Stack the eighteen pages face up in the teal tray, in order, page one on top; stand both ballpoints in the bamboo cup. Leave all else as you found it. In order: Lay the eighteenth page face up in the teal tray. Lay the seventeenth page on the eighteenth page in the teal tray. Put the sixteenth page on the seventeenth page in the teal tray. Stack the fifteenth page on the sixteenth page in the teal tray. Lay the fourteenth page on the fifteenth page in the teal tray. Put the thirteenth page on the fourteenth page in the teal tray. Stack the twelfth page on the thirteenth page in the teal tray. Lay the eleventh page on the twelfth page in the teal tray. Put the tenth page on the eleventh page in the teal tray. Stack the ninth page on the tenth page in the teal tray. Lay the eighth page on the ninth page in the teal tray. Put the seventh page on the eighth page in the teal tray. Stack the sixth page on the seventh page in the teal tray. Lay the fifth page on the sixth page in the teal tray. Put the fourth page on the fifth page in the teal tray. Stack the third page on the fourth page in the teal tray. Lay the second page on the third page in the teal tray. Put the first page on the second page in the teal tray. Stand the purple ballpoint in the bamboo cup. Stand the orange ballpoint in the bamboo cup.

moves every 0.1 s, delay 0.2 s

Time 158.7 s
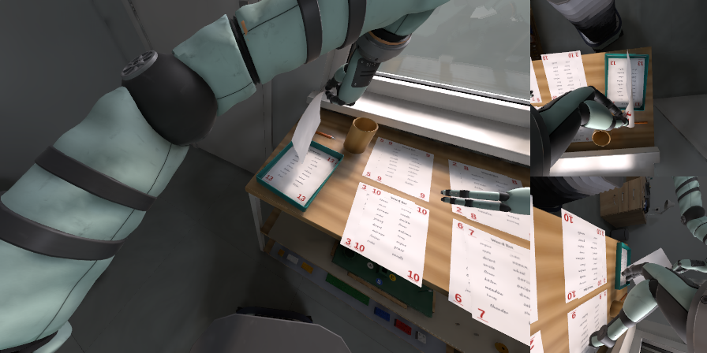C553 R603583291506582557401500511081t513481598i518598600m503598600e631566197 L532549338484550585491413549000t513462605i513453605m506463558e473528292 E506536

L494499501500517500500
L495499501500517500500
L496498500500518500500
L496498500500518500500
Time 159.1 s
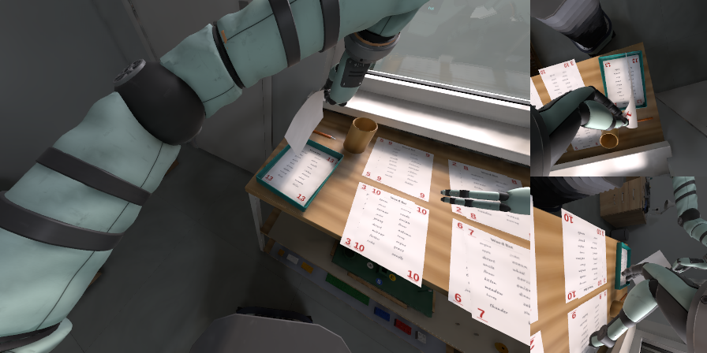C553 R603582291506582557401500511081t513481598i518598600m503598600e631566197 L531549339502550586502413550000t513462605i513453605m506463558e468530295 E506536

L496498501500517500500
L495498501500517500500
L495498501500517500500
L496499501500517500500
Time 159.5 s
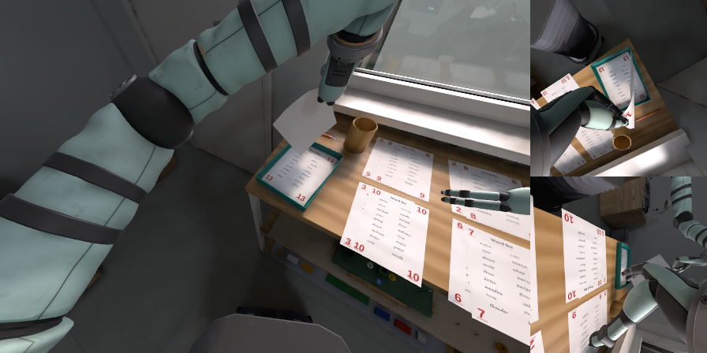C553 R603583291506582557401500511081t513481598i518598600m503598600e631566197 L530549340526550583515414548000t513462605i513453605m506463558e462535298 E506536

L496499501500517500500
L496500500500516500500
L495505497500513499500
L494512493500510499500
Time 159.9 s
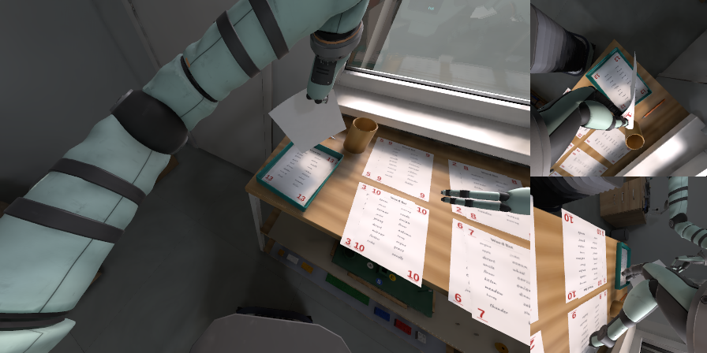C553 R603583291506582557401500511081t513481598i518598600m503598600e631566197 L530549340546550573527414542000t513462605i513453605m506463558e458540300 E506536

L493519486500507500500
L492524478
L491527473e486525501
L490528469500500500500
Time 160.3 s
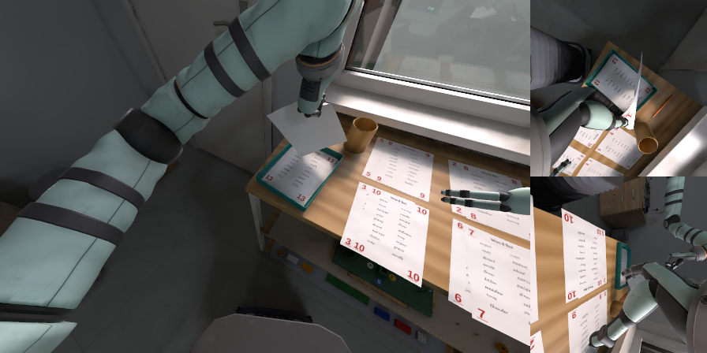C553 R603583291506582557401500511081t513481598i518598600m503598600e631566197 L528556336556550566532413538000t512462605i513453605m506463558e453547301 E506536

L491531468
L492534469
L493537472499500501500
L495539476498500501500e495530493
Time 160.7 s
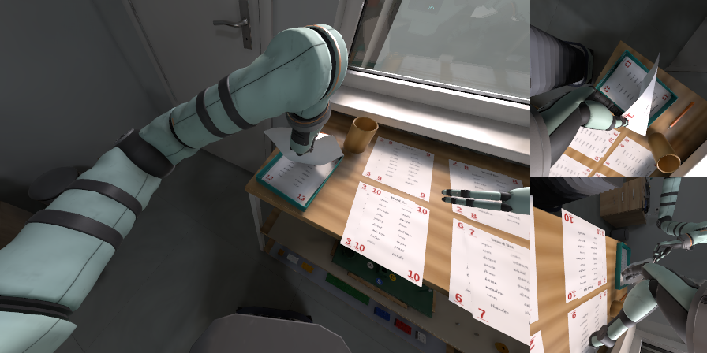C553 R603582291506582557401500511081t513481598i518598600m503598600e631566197 L524570322556549566532413537000t512462605i513453605m506463558e446557301 E506536

L497540482498500501500e498534491
L498539486498500501500e498533490
L498535489e499530489
L499529492499500501500e499525490
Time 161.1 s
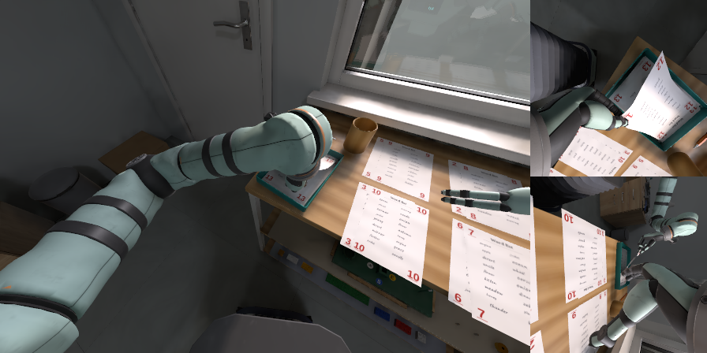C553 R603582291506582557401500511081t513481598i518598600m503598600e631566197 L523588313556551565533414539000t512462605i513453605m506463558e442570299 E506536

L499520495e500517492
L499511497
hold
hold
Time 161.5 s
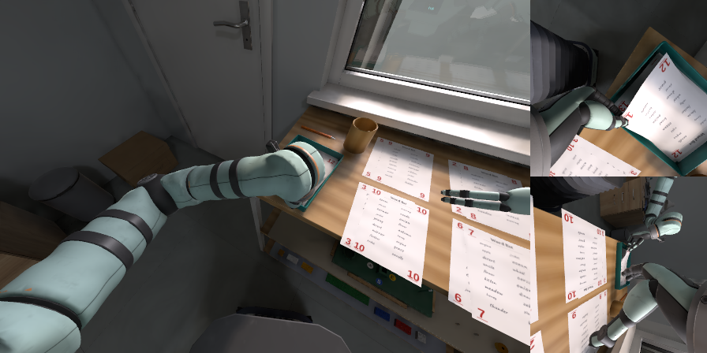C553 R603583291506582557401500511081t513481598i518598600m503598600e631566197 L523600311555553565534415540000t512462605i513453605m506463558e442580295 E506536

hold
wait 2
L498498500
hold
hold
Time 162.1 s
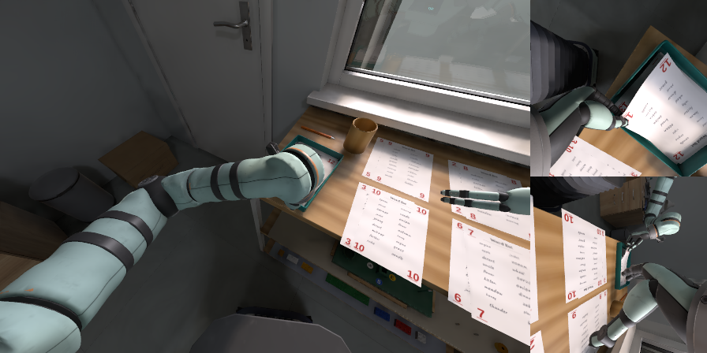C553 R603583291506582557401500511081t513481598i518598600m503598600e631566197 L522600311555553565534415540000t512462605i513453605m506463558e442581294 E506536

hold
L500497499t501496499i501505499
L501496500t500503500i500500499m500500501
L501495500t500511500i499494500m500500502
L500495500t500514500i499492500m499500504
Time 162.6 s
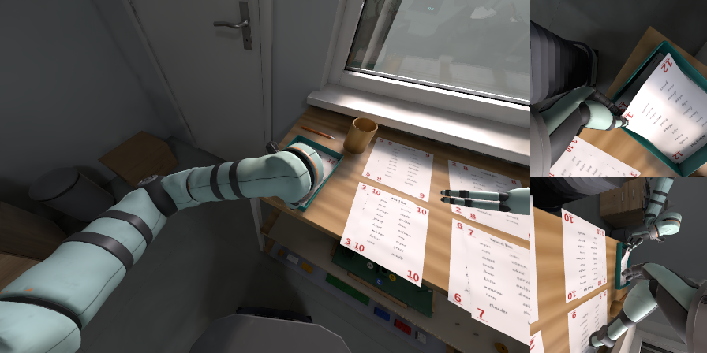C553 R603583291506582557401500511081t513481598i518598600m503598600e631566197 L523600311555553565534415540000t512462605i514453606m506463558e441581295 E506536

L496495496500501501500t500513499i499492500m499500502
L493496492t500507500i500496500m500500502
L492496491500500500500
L493494491
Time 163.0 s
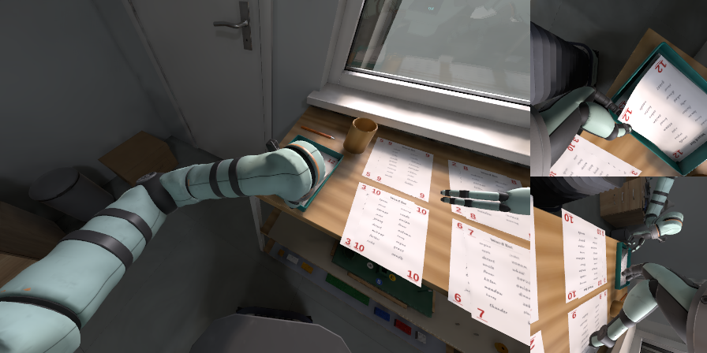C553 R603583291506582557401500511081t513481598i518598600m503598600e631566197 L522599310555553564535415540008t512475604i513445605m505463561e441579295 E506536

L495486494
L497477496
L498471498e502478508
L499468498e503476508
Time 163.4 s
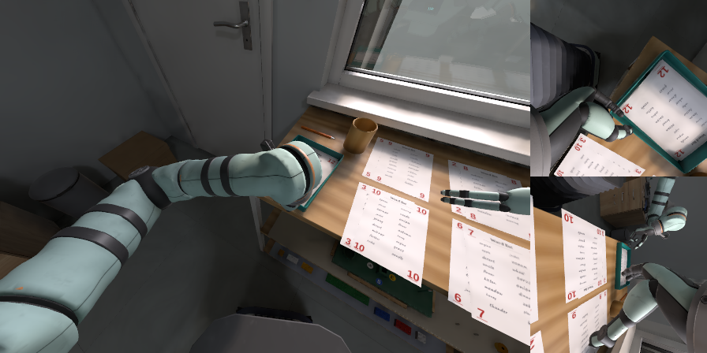C553 R603583291506582557401500511081t513481598i518598600m503598600e631566197 L520594307555553564535415540010t512477605i513445605m506463562e440576297 E506536

L499468499e503474507
L499470499
L499478499
L499488499
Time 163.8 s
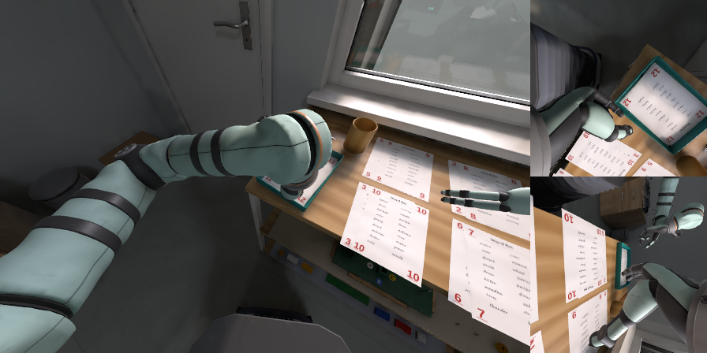C553 R603583291506582557401500511081t513481598i518598600m503598600e631566197 L519581307555553564535415540010t512477605i513445605m506463562e440564300 E506536

hold
L499497500
hold
hold
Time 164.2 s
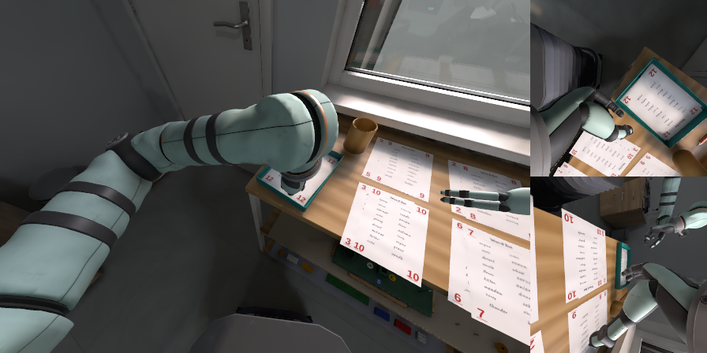C553 R603583291506582557401500511081t513481598i518598600m503598600e631566197 L520577307555553564535415540010t512477605i513445605m506463562e441559301 E506536

hold
B501494494
B504484483
B506474470
B508464459
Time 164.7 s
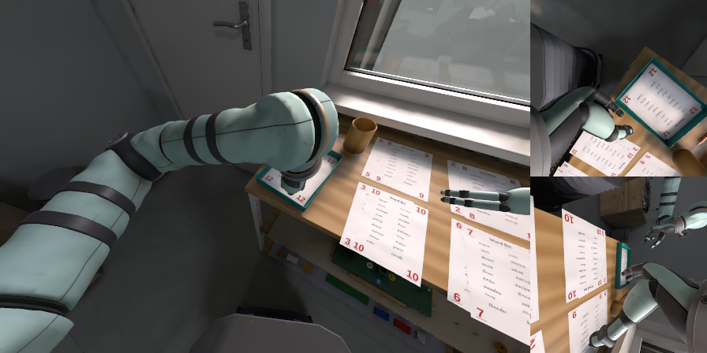C553 R603582291507582557401501511081t513481598i518598600m503598600e633566197 L520577307555553564535415540010t512477605i513445605m506463562e442558301 E506536

B510455449
B511447441
B512442435
B512438431
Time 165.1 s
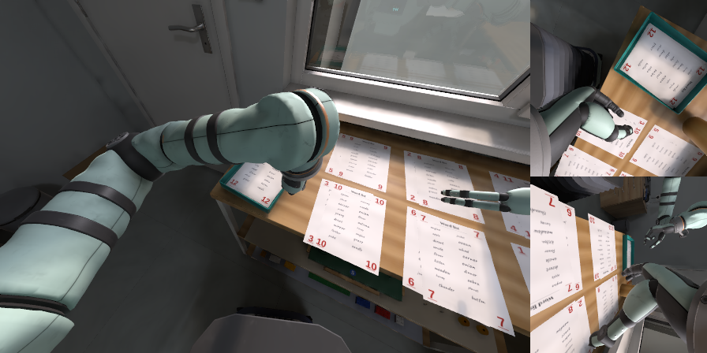C553 R603582291507582557401501511081t513481598i518598600m503598600e632566197 L520577307555553564535415540010t512477605i513445605m506463562e442559301 E506536

B512436429
B512437430
B512440432
B511444437
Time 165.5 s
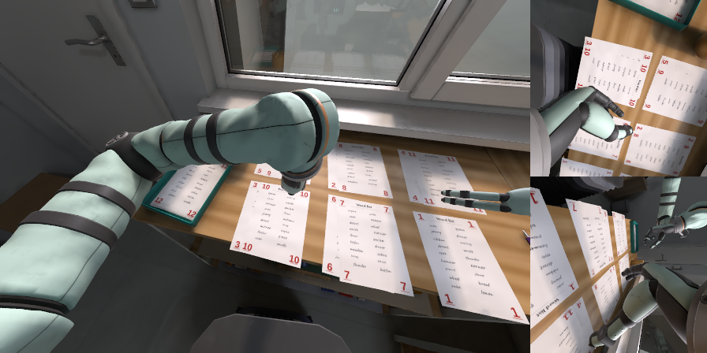C553 R603583291506582557401500511081t513481598i518598600m503598600e631566197 L520577307555554564535416540010t512477605i513445605m506463562e441558301 E506536

B510450444
L497498498 B508458453
B507468463
B505478475
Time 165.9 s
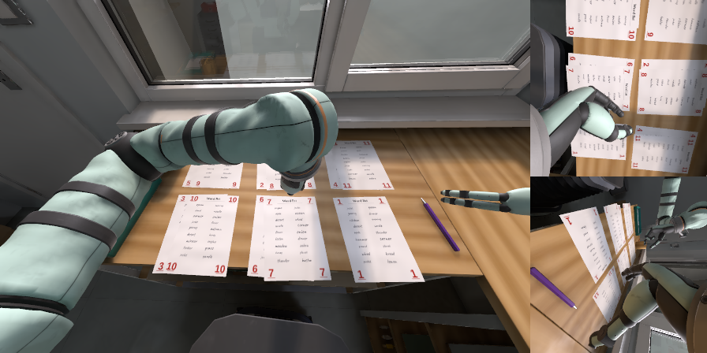C553 R602583291506582557401500511081t513481598i518598600m503598600e630566197 L519577307555554564535416540010t512477605i513445605m506463562e439558301 E506536

B503489488
hold
hold
hold
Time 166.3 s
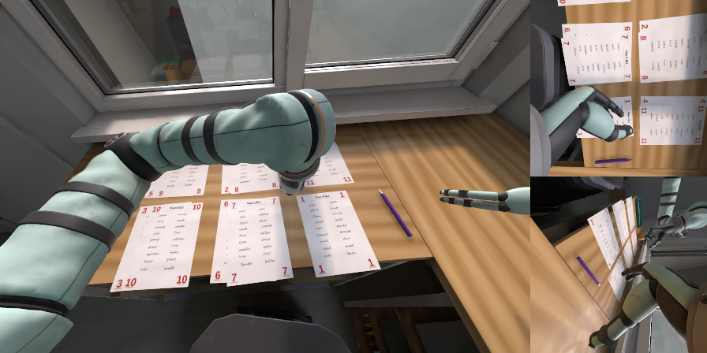C553 R602583291506582557401500511081t513481598i518598600m503598600e630566197 L518577307555554564535416540010t512477605i513445605m506463562e438559301 E506536

hold
hold
hold
hold
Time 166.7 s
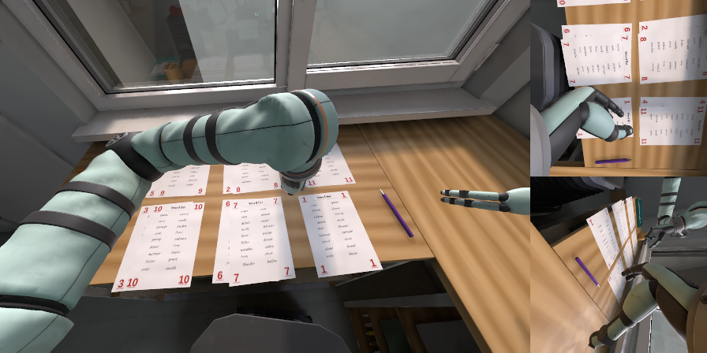C553 R603583291507582557401500511081t513481598i518598600m503598600e632566197 L520577307555553564535415540010t512477605i513445605m506463562e441559301 E506536

R495498501499500500500t500499500i500501499m500501500 L500499499500499500500
R482501512494498501500t500497499i500503498m500503499 L509504501499492500500t500504500i499495500
R469505524488496501500 L518510502497486501500
R465506528486496501500 L521512503496484501500i500496500
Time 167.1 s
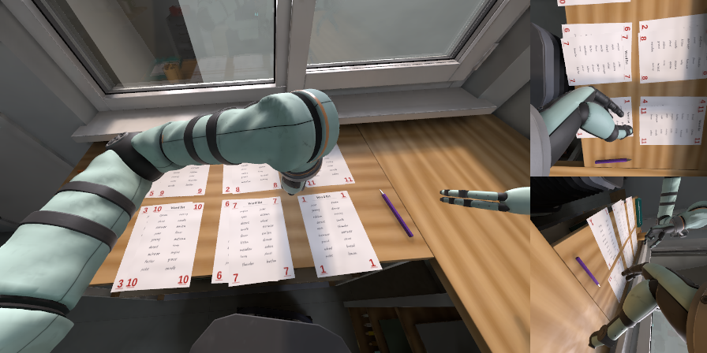C553 R602583292506582556401500511081t513481598i518598599m503598600e632565198 L520577307554553565535415541010t512477605i513445605m506463562e441558301 E506536

R467504526486497501500m500501499e499477553 L520511503497484501500
R466503525486498502500e493508558 L520510502497484500500
R463504528486497502500e486524564 L521511502496483500500
R460505530485496502500 L522512503496482501500
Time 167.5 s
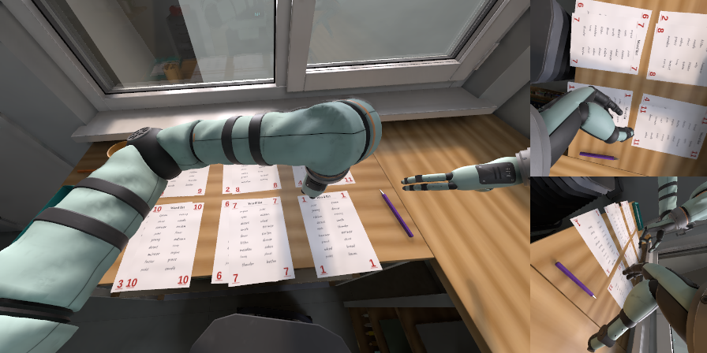C553 R588586303502592539400500505081t513478597i518600598m503601599e633551218 L528582309537558573526418552016t512480605i513440605m506463562e452556301 E506536

R459505530485495501500 L523512503497482501500
R458505530485495501500 L522512503497483500500
R458505530485496501500 L522512504496483500500
R460507530486497501500 L519514505497485500500
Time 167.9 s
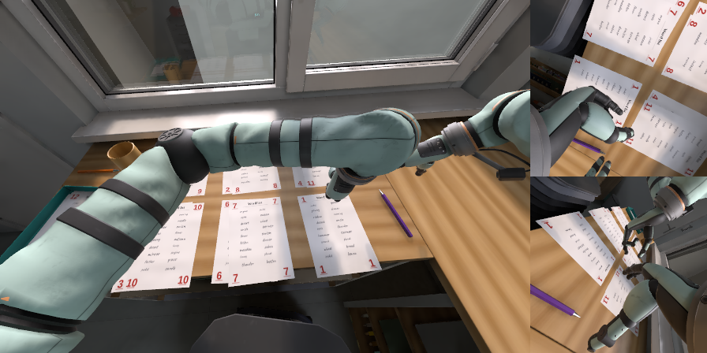C553 R572590315498599516400498500081t513478597i518601598m503601599e625560246 L538589311515563577511422561016t512481605i513440605m506463562e466555297 E506536

R461508528487497501500 L515517507498488500500
R465512523489497501500 L509521510498492500500
R471517517491497501500 L503523512
R480521510495498501500 L500518509500499499500
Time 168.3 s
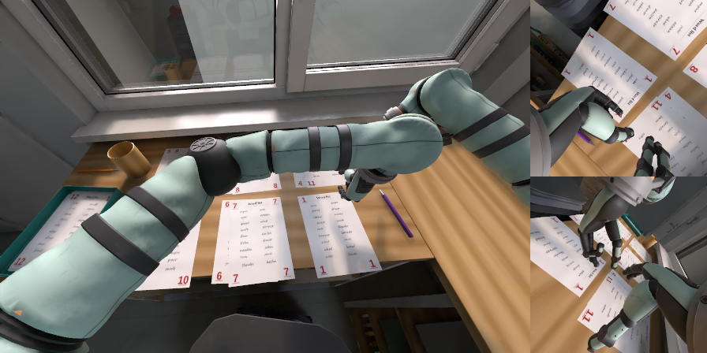C553 R555594328496600493400496495081t513478597i518601598m503601599e608562268 L546596314497566575497425566016t512481605i513440605m506463562e478556291 E506536

R487524503 L499510504
R493519499500500500500 L499503501
R496511499
R497504499
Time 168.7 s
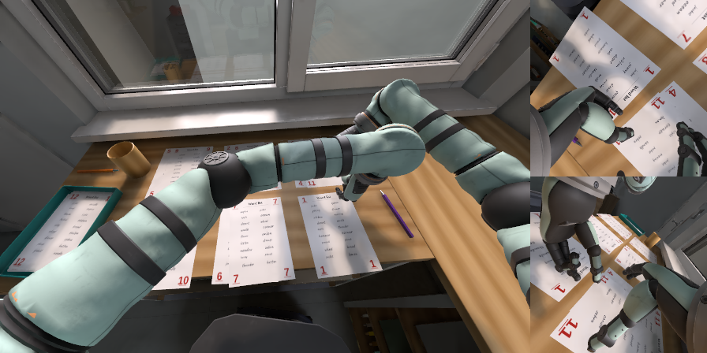C553 R547603333495599484400494493081t513478597i518601598m503601599e596566276 L547605318494567574495426567016t512481605i513440605m506463562e481560289 E506536

hold
hold
R501508499
R502516500
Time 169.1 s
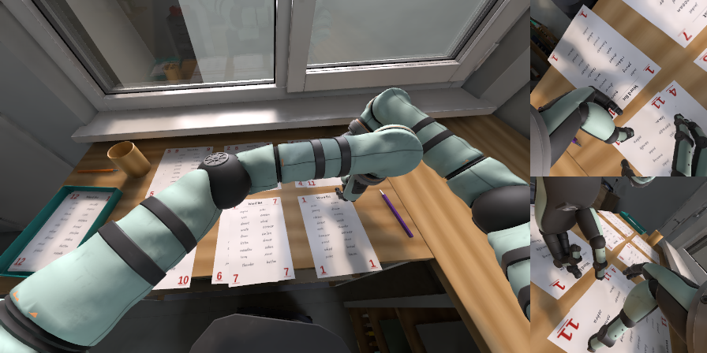C553 R546607333495599484400494493081t513478597i518601598m503601599e595568276 L547605318494567574495426567016t512481605i513440605m506463562e480561289 E506536

R501514500
R500507499
R502502499
R505499499
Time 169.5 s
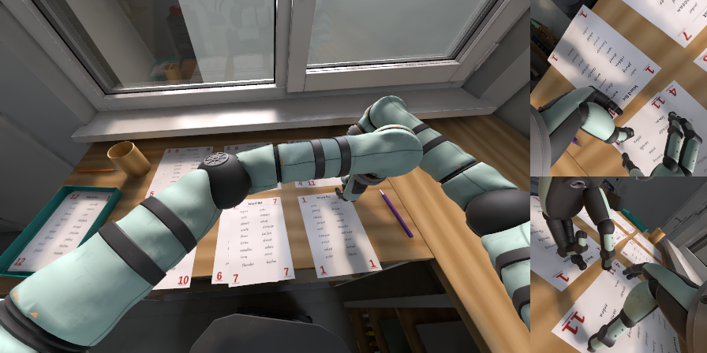C553 R546612333495599484400494493081t513478597i518601598m503601599e594571276 L547605318494567574495426567016t512481605i513440605m506463562e480561289 E506536

R506499499t500500499 L499499499
R506499499
R504500499500500498500
R500500499501500497500
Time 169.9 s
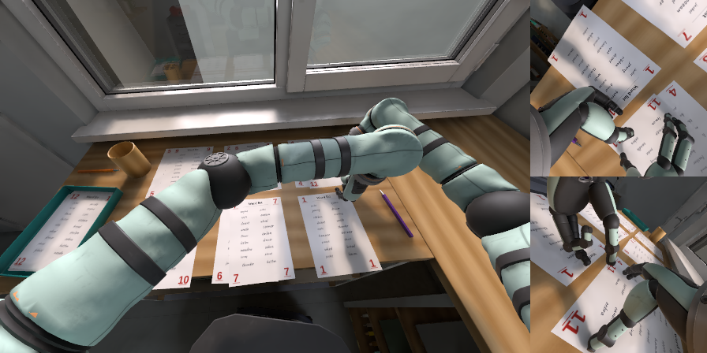C553 R548613333495599484400494493081t513478597i518601598m503601599e595571276 L547605318495567574495426567016t512481605i513440605m506463562e481561289 E506536

R498501499501500497500
R499501498500500497500t499502501i500498501m500498501
R498500498i500496502m500498501
Rt500506503i500494503m500496502
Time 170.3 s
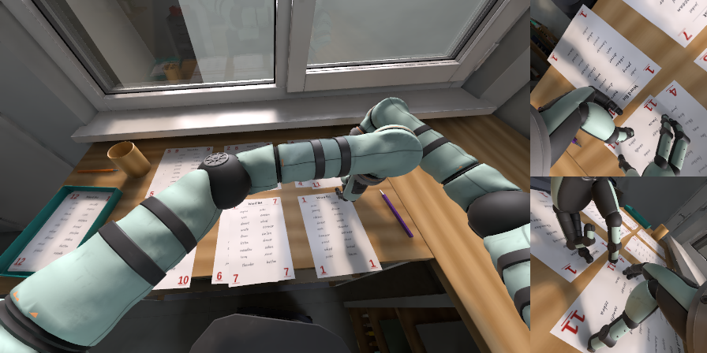C553 R549614333499599485400497493081t513478596i518601598m504601598e595571275 L547605318494567574495426567016t512481605i513440605m506463562e480561289 E506536

R497500499t500509504i500493503m500495502
hold
R497500498i500496501
R497500498
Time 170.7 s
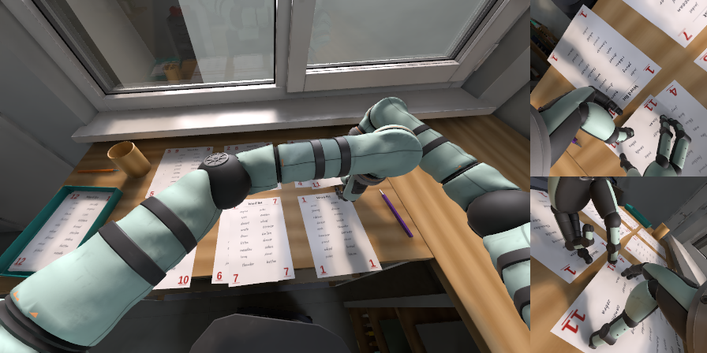C553 R549614334499599485400498493081t513482598i517595600m504600599e595571276 L547605318494567574495426567016t512481605i513440605m506463562e480561289 E506536

Rt500505502i500498501m500497501
Rm500497502
Rt499505502i500498501
Rt499506502i500497501m500496502
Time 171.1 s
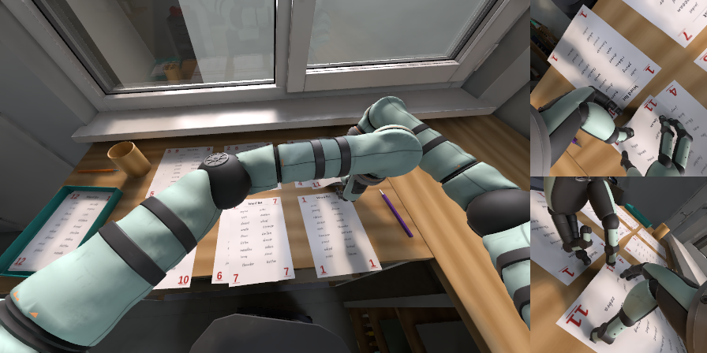C553 R548613334500599485400499493081t513485600i517591601m503598599e595571276 L547605318495567574495426567016t512481605i513440605m506463562e480561289 E506536

Ri500498501m500496502 L499499501
Rt499503501 L499502508
Rt499501501i500501501 L499505516501499500500e506497498
L499504518e506492499
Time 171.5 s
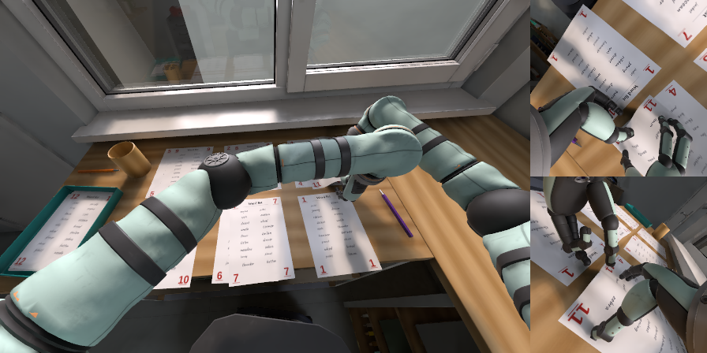C553 R548613334500599485400499493081t514488601i517589603m503597600e595570276 L547605319495567574495426567016t512481605i513440605m506463562e481561289 E506536

Rt499501500m500497502 L498501516t501496500i500502500e505490499
Rt499501500m500497502 L498499512t501493500i500505500e504492499
Rt499500500 L498499508t500493500e504495499
Rt499499500 Lt500494500i500505500e503497499
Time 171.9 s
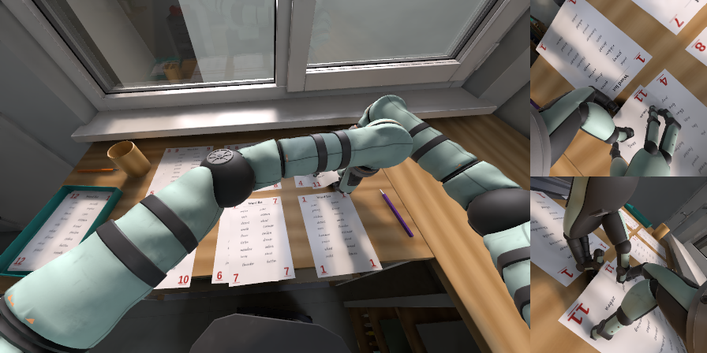C553 R548613333500599485400499493081t514488602i517590604m503596601e595570276 L547607326494567574494425566016t512480605i513440605m506463562e483558289 E506536

R499501498 L498499500t500495500i500505500
R500494498t499498499i500502499m500498501 L499499498t500495500i500505500
R502483499t499496498i500505497m500501500 Lt500495500i500505500
R507469499t500494497i500507496m500503498 L499498497502500500500t500494500i501506500
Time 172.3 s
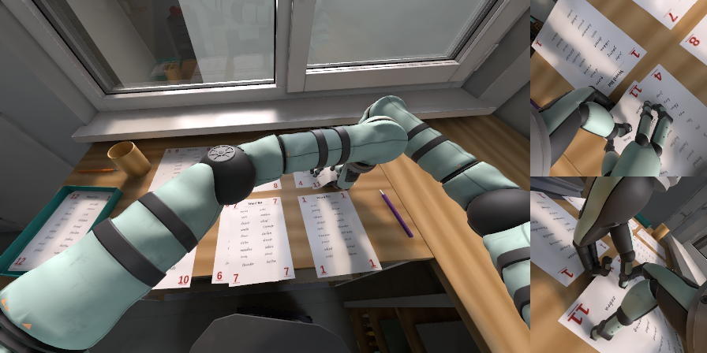C553 R548613333500599485400498493081t513487602i517590604m503596602e595570276 L547608328494566574494425566005t513473605i513446605m506463562e483556289 E506536

R512460499501500499500 L498498496504500500500t500494500i501506500
R518461496503500500500 L498498496504500500500t500494500i501506500
R524467493505500500500 L498498497504500501500t500494499i501506499
R530475490509499500500m500501500 L499498497505499500500t500494499i501506499
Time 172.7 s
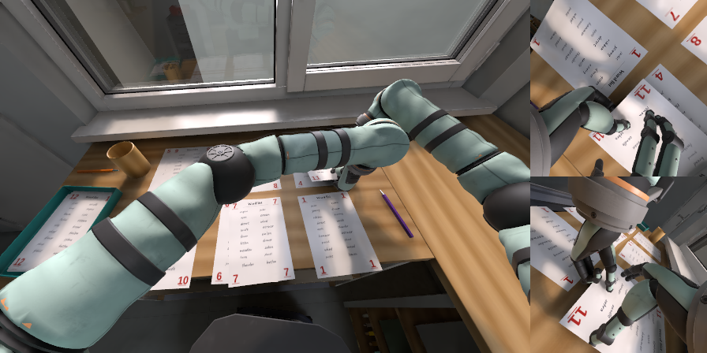C553 R551601333501599485400500493081t513482599i517596600m503597601e598564276 L547608327494564576494423564000t513466605i514452606m506463562e482556289 E506536

R534482487513499501500 L499497497506498497500i501507498
R536486485515500501500 L499496497506498496500t500495499i500504499e495497504
R538488484515500501500 L498496497506497497500t500492498i501508498m500501499
R538488484515500501500 L498494498505496495500t500491497m500500498
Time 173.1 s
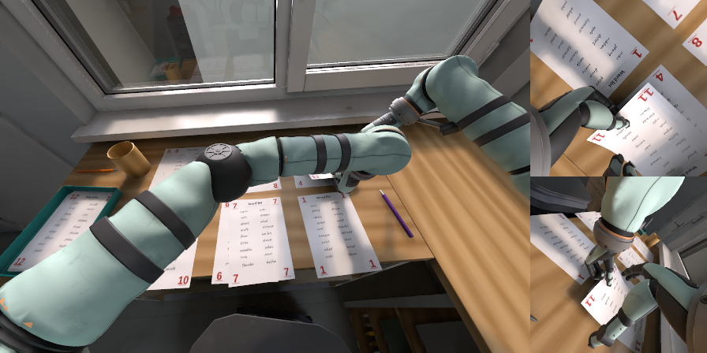C553 R565590330500600499400500492081t513481599i517597599m503598600e610560267 L547607327493558581492419558000t513465606i514454606m506463562e480556290 E506536

R538489484515500501500 L499491499504496493500i501509497m500500497
R535490485514500501500 L498490499504496493500m500500497
R531491487513500501500e516496469 L498490499504496493500
R521493491509500500500 L498493500502497495500
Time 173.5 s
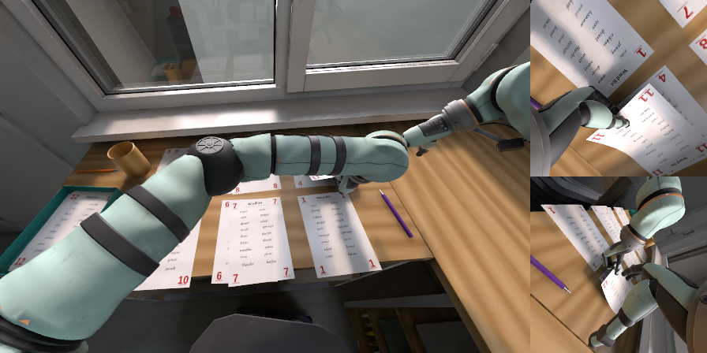C553 R582586324498597523400500493081t513481598i517597599m503599600e623560250 L547605327493552585483415551000t513464606i514454606m506463560e477554292 E506536

R511495495505500500500 Lm500500499
R504497498
L499498499
hold
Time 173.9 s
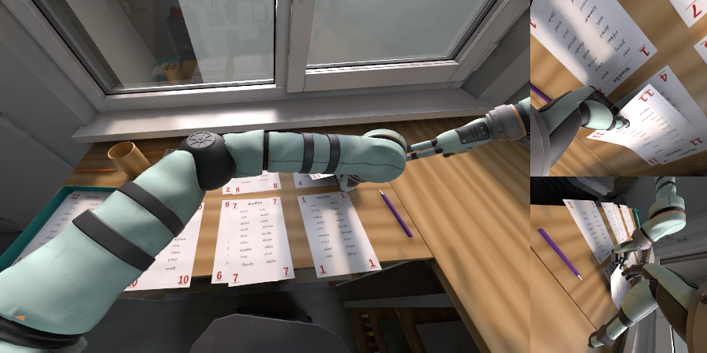C553 R592583321497593538400500492081t513481598i517597599m503599600e628558240 L547603327493550586475415547000t513464605i514454606m506463558e475553294 E506536

R499498498
hold
hold
L499482500
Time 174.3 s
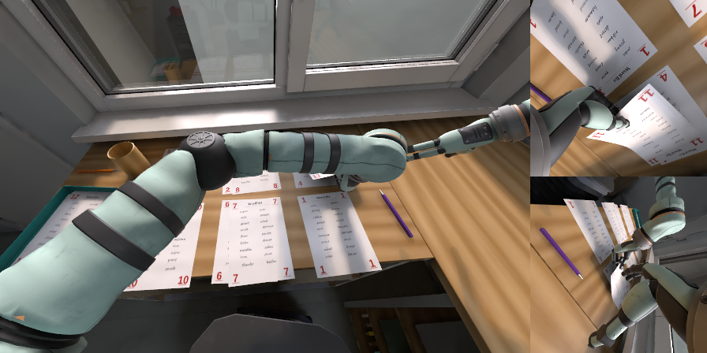C553 R592583321497593538400500493081t513481598i517597599m503599600e628558239 L547603327493550586475415547000t513464605i514454606m506463557e475553294 E506536

L499465501
L498458502
L498457501
L499455501501499500500
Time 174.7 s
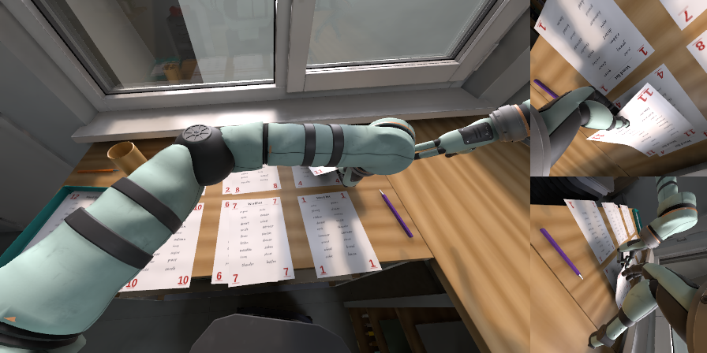C553 R592583321497593538400500493081t513481598i517597599m503599600e628558239 L547595327493550586475415547000t513464605i514454606m506463557e475549294 E506536

R499499499 L499453502
L499452501
L498452500
L498455500500500500500
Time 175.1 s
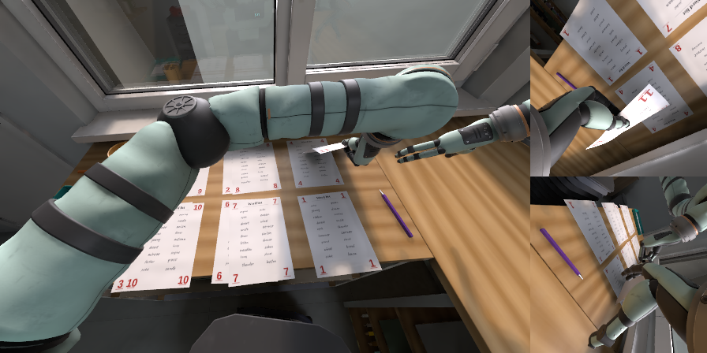C553 R592583321497593538400500492081t513481598i517597599m503599600e628558239 L547576328493550587475415547000t513464605i514454606m506463557e475538294 E506536

L499461501
L499473501
L499485500
L498493499
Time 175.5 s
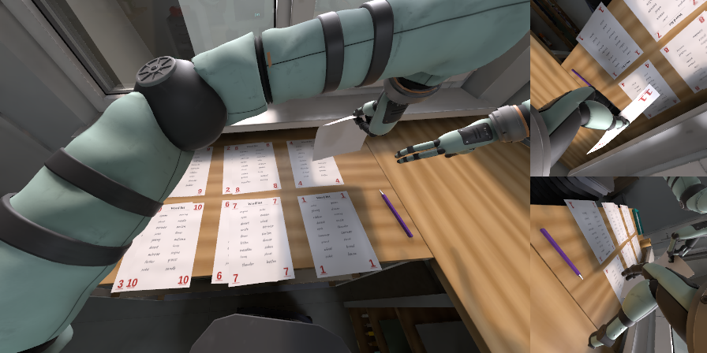C553 R592583321497593538400500493081t513481598i517597599m503599600e628558239 L547557329493550586475415547000t513464605i514454606m506463557e477527291 E506536

hold
hold
hold
R499498499
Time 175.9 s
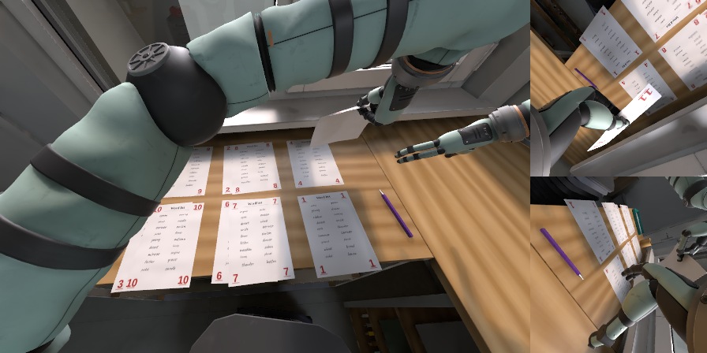C553 R592583321497593538400500493081t513481598i517597599m503599600e628558239 L547553329493550586475415547000t513464605i514454606m506463557e477525290 E506536

hold
hold
L499499498
hold
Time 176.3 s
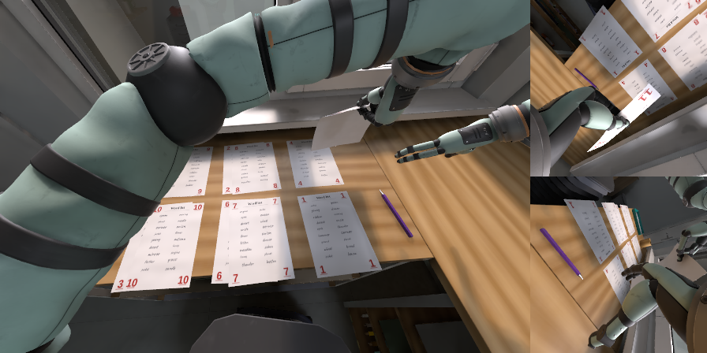C553 R592583321497593538400500493081t513481598i517597599m503599600e628558239 L547553329493550586475415547000t513464605i514454606m506463557e477525290 E506536

hold
hold
hold
hold
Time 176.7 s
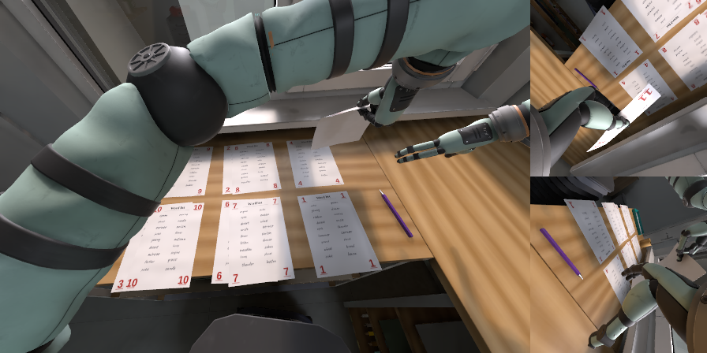C553 R592583321497593538400500493081t513481598i517597599m503599600e628558239 L547553329493550586475415547000t513464605i514454606m506463557e477525290 E506536

hold
B498502502
B493508507
B486516513
